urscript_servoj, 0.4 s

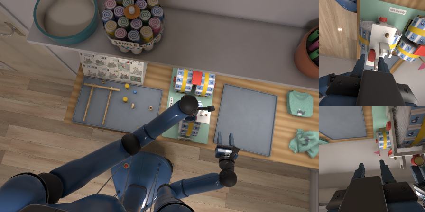R joints 59 -8 134 47 -86 132, 411 -449 303, 87 -2 -50, -2 100 -8, 46. L joints -47 49 73 11 -110 143, 476 -274 327, 0 -26 -97, 100 1 -1, 40. Torso joints 837. Base. Camera 278 -134 1312, 22 4 -98, 18 -98 0
servoj([1.0296, -0.1313, 2.3349, 0.8274, -1.4947, 2.2989]) # right
rq_move(131) # right
servoj([-0.8276, 0.8491, 1.2699, 0.1885, -1.9235, 2.4880]) # left
rq_move(147) # left
set_torso([0.837])
set_base([0.000, 0.000, 0.0000])

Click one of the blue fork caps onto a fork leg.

servoj([1.0283, -0.1303, 2.3341, 0.8261, -1.4944, 2.2998]) # right
servoj([-0.7824, 0.9825, 1.0734, 0.1340, -1.8292, 2.3865]) # left
set_base([0.000, 0.000, 0.0001])
